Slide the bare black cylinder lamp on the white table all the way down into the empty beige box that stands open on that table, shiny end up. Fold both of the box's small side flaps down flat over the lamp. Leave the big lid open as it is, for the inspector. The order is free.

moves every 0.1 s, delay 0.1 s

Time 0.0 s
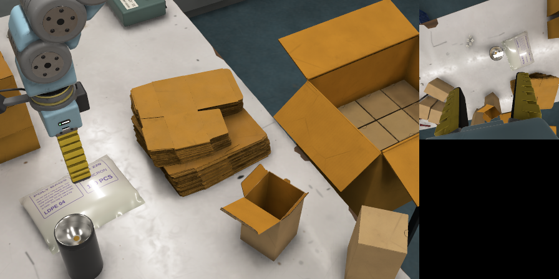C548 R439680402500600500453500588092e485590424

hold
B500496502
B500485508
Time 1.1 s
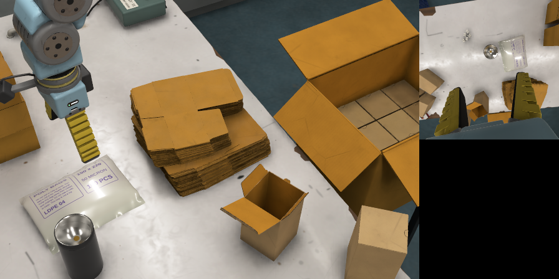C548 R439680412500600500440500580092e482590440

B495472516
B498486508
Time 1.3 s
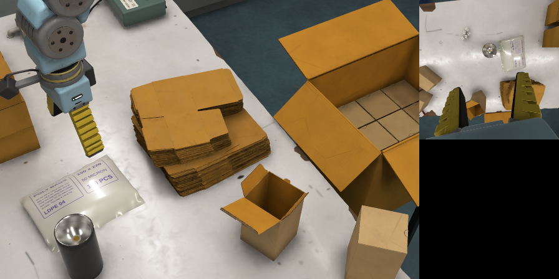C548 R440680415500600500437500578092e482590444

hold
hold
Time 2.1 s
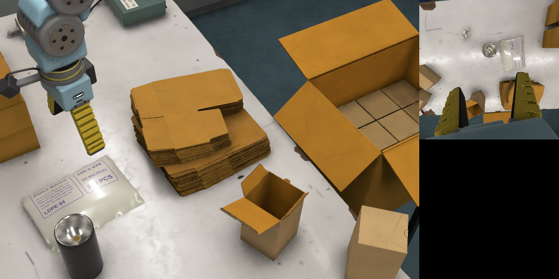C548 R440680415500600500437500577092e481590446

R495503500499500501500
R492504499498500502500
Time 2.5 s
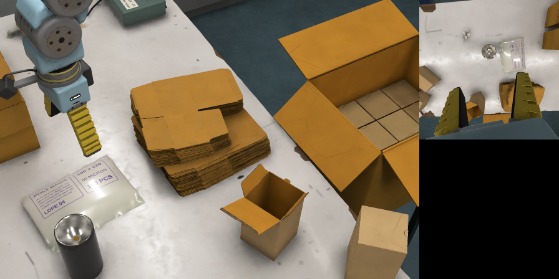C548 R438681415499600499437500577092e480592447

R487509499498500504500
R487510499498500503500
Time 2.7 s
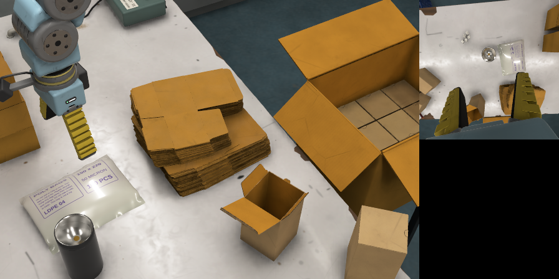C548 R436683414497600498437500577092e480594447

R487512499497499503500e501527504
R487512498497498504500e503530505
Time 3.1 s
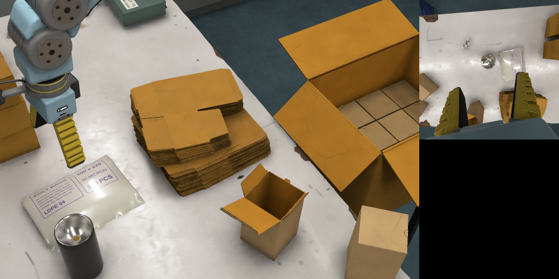C548 R430688414493600495436499576092e479605449

R492514497496496504500e501525506
R492512496496496504500e502526509
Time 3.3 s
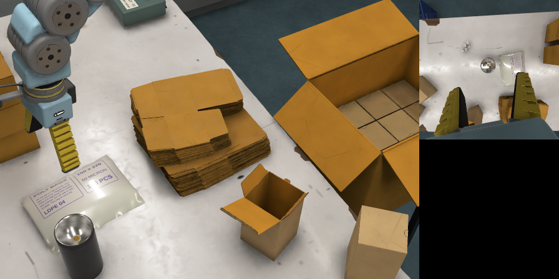C548 R428691413490599492434499575092e479610450

R496513496497496504500e504526507
R498513496497496504500e506525509
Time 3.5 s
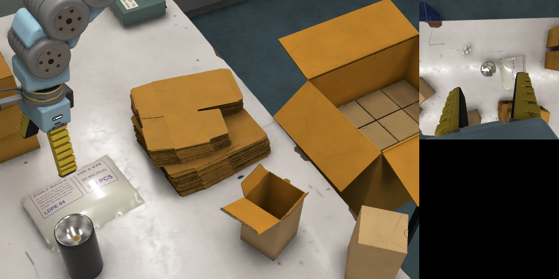C548 R425693412487599489432499573092e479615452

R499511495496496503500e504525510
R502513498497496502500
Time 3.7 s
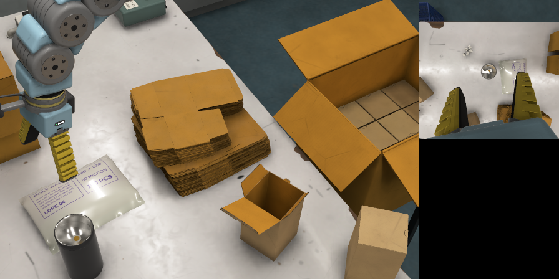C548 R425695411485598486429499571092e480620453

R502510497497496502500
R503509497497496502500
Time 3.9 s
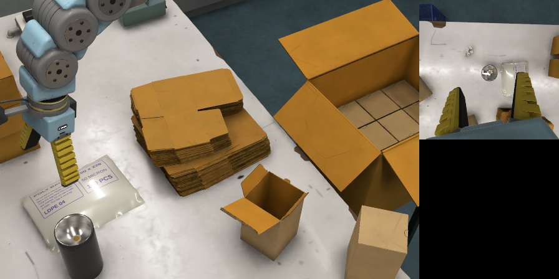C548 R425698411484597484427499569092e481625455

R504509499498496502500
R503506498498497501500
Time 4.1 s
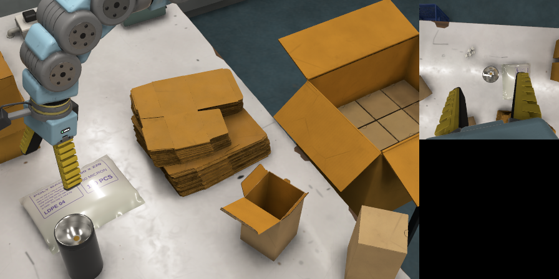C548 R426700410483597481425500566092e482628457

R502503497498498501500
R502503500
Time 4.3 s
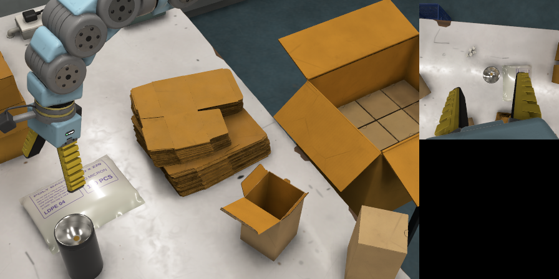C548 R427701409483596480424500565092e482631458

hold
hold
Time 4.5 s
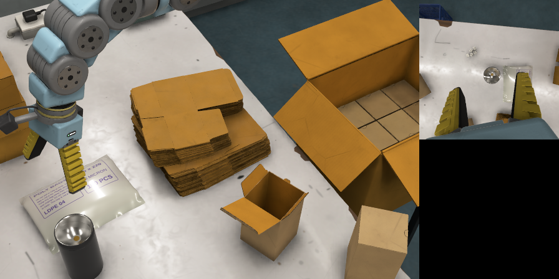C548 R427702409482596479423500564092e483633459

hold
R500501500
R500504500e499505501
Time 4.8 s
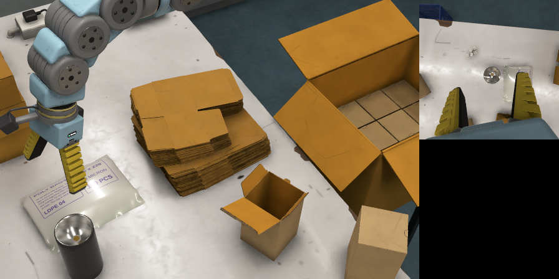C548 R427702409482596479423500564092e483633459

R500509500e499511501
R500515500e499517500
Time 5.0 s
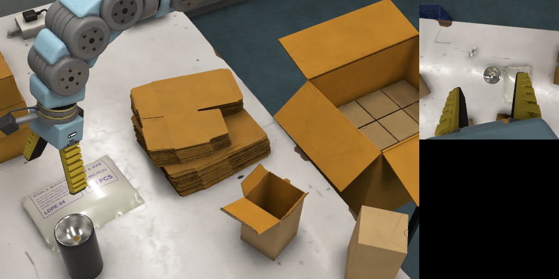C548 R427703409482596479423500564092e483634459

R499520500e499520500
R499525501e499521500
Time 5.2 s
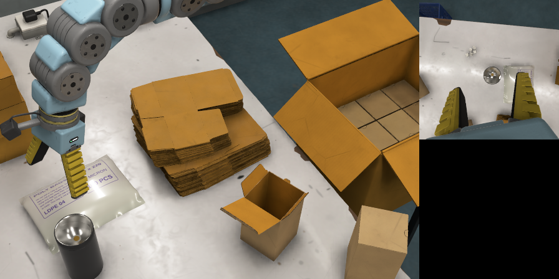C548 R427706409482596479423500564092e483637459

R500523500e500519500
R500517500e500517500
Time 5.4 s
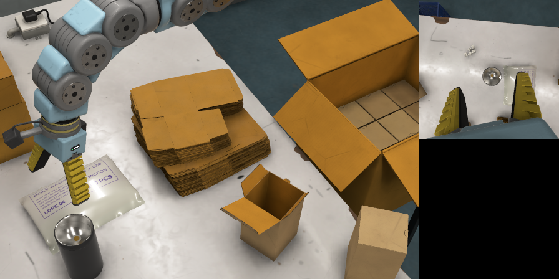C548 R427712409482596479423500564092e482642459

R500516500e500517500
R500518500e500517500
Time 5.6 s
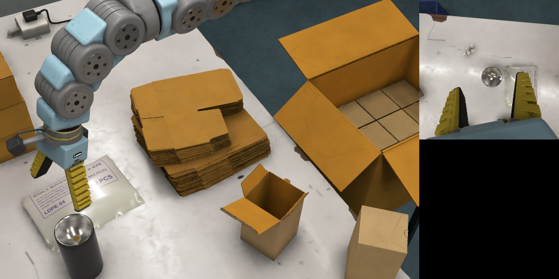C548 R427716409482596479423500564092e482646459

R500516500e500517500
R500516500e500518500
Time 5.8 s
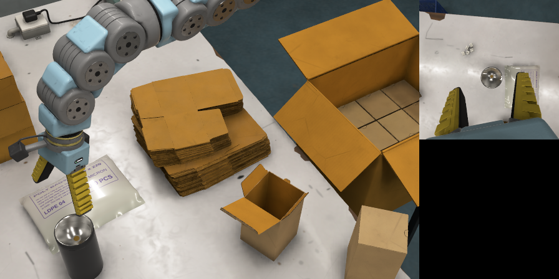C548 R427720409482596479423500564092e482649459

R501518500e500518500
R500516500e500516500
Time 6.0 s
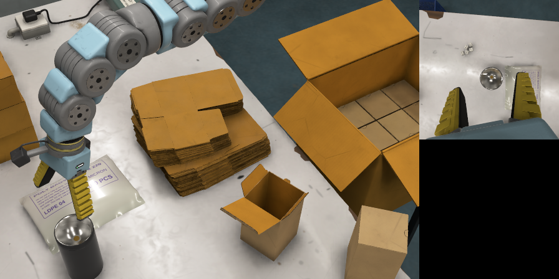C548 R427724409482596479423500564092e482653459

R500515500e500516500
R500515500e500516500
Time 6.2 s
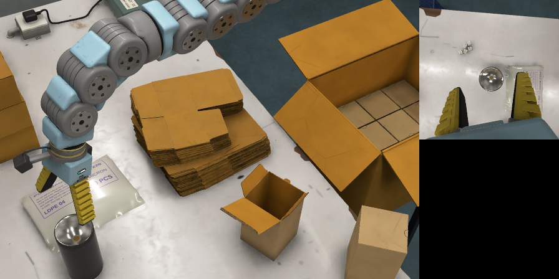C548 R427727409482596479423500564092e482657459

R500517500e500517500
R500517500e500517500
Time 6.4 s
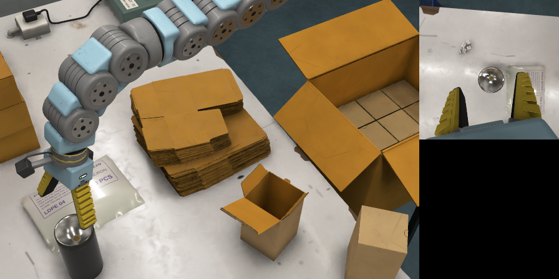C548 R427731409482596479423500564092e482661459

R500516500e500516500
R500516500e500517500
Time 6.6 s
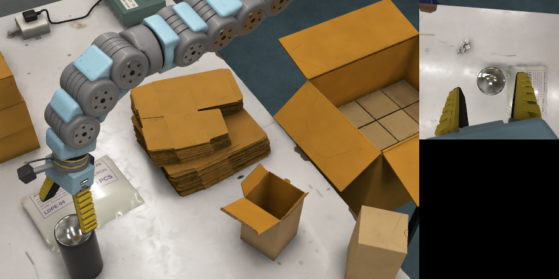C548 R427735409482596479423500564092e482664459

R500517500e500518500
R500515500e500517501
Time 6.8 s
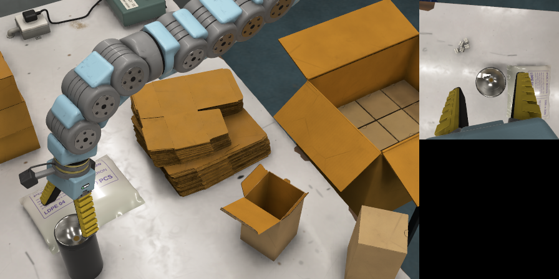C548 R427738409482596479423500564092e482668459

R500509500e500514501
Re500508500
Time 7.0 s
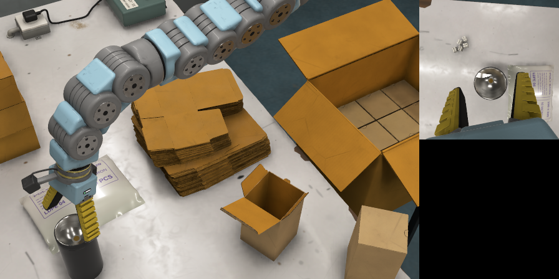C548 R427742409482596479423500564092e482672459

hold
hold
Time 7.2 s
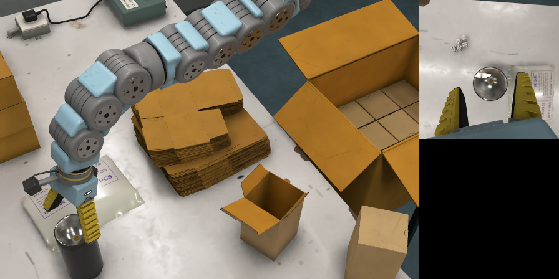C548 R427743410482596479423500564092e483674460

hold
hold
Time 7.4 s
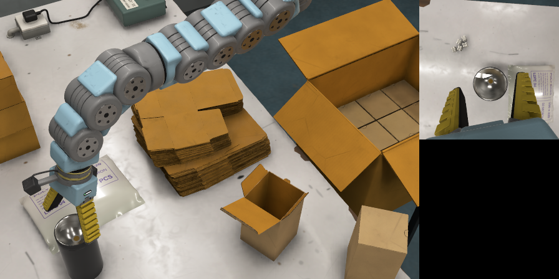C548 R427743409482596479423500564092e483674459

R499507500
R499513500
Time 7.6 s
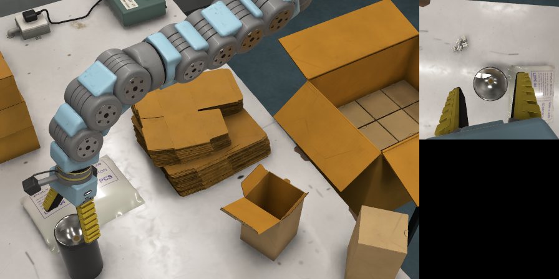C548 R427743409482596479423500564092e483674459

R501516501
R501517501
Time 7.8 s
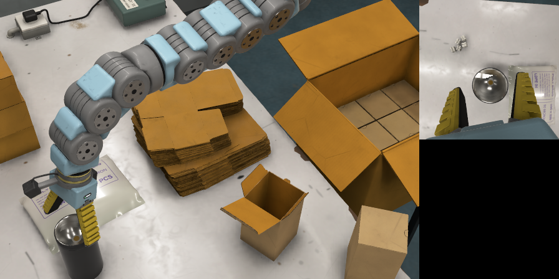C548 R427745409482596479423500564092e482674459

R500515500
R501511499
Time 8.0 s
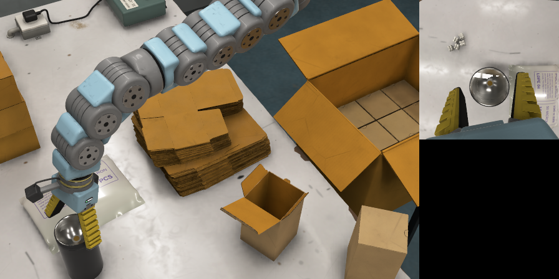C548 R427749410482596479423500564092e482675458

R501506500
hold
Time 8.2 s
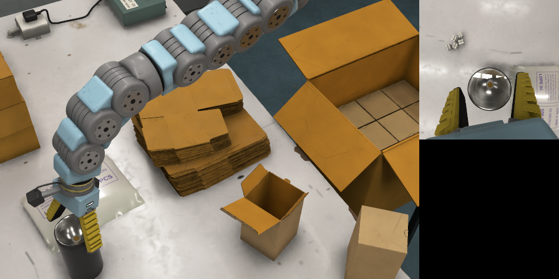C548 R427752409482596479423500564092e482675457

R499500500500500500468
hold
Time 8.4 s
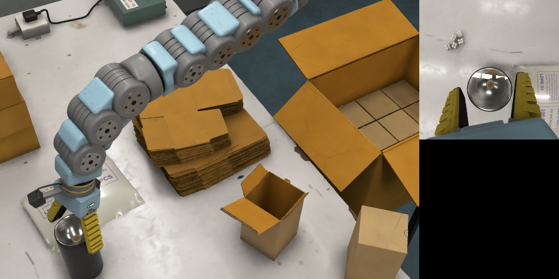C548 R427752409482596479423500564092e482675458

hold
R499499500
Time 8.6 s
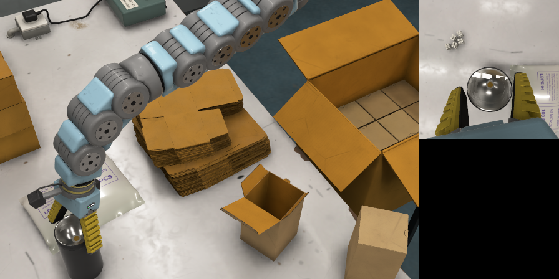C548 R427753409483596479423500564081e482675457

hold
hold
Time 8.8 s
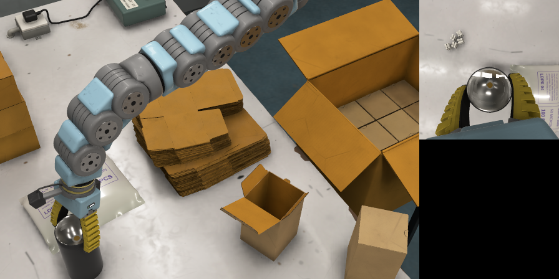C548 R427753409483596479423500564075e482675457

hold
hold
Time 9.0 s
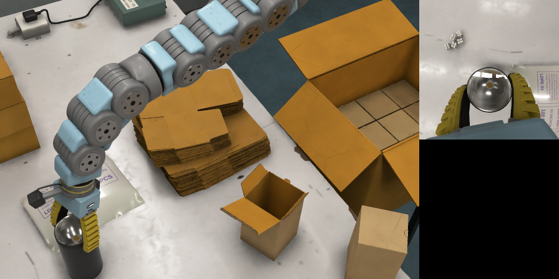C548 R427753409483596479423500564075e482675457

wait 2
R499498499
hold
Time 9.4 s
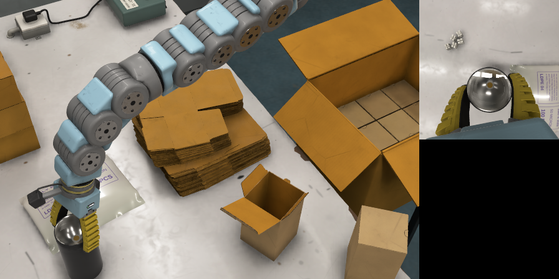C548 R427753409483596479423500564075e482675457

hold
hold
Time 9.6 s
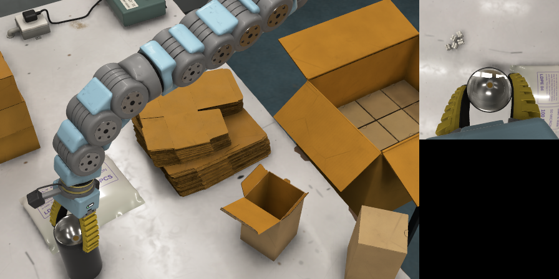C548 R427752409482596479423500564075e481674457

R500498500
R500494499e500495501
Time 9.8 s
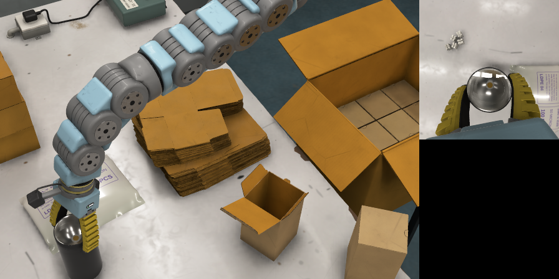C548 R427752409482596479423500564075e481674457

R500487499e500487500
R499479499e501481500
